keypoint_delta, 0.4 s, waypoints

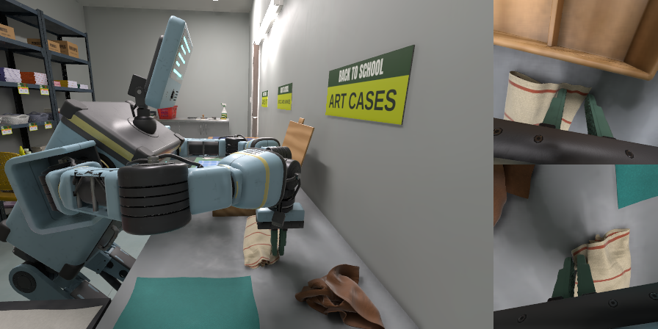R 86 364 586, 1 100 6, -100 1 -6, 7. L 102 377 801, 0 100 -3, 100 0 7, 29. Base. Camera 398, 0 23 97, 100 -2 0

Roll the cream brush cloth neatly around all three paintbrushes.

R500500500504500500495500500 L497503500497500501497499501 B500500500
